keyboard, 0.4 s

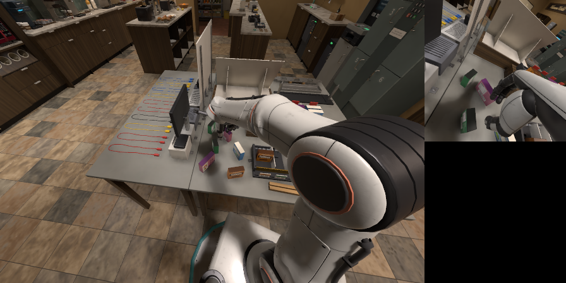R 64 590 544, -1 100 -2, 42 3 91, 44, tips 21 33 177, 34 99 178, 9 99 177, -14 57 94, -30 55 85. Base. Camera 712, 0 77 63, 100 0 0

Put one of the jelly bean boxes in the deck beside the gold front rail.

> d17 f19 w75 e22
